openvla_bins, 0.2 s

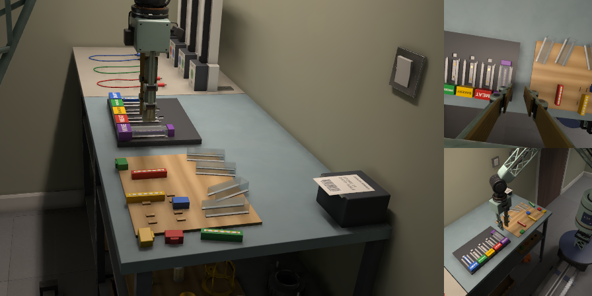R -195 -103 1292, -9 91 42, 29 42 -86, 36. Base. Camera 1438, 9 -91 -41

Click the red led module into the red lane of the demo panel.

131 140 113 128 128 128 52 128 128 128
